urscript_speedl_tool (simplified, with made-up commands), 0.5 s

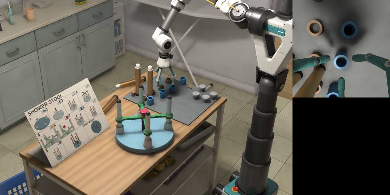R 105 1303 2168, 0 100 0, 45 0 -89, 56, tips 0 -34 199, 30 17 199, -29 18 199. Base. Camera 1383, 0 54 84, 100 0 0

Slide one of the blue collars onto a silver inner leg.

speedl(in_tool([-0.004, 0.003, 0.073, 0.00, 0.00, 0.00]), a=5)
rq_move(173)
set_thumb([0.000, 0.000, 0.000])
set_index([0.000, 0.000, 0.000])
set_middle([0.000, 0.000, 0.000])
set_base([0.000, 0.000, 0.000])
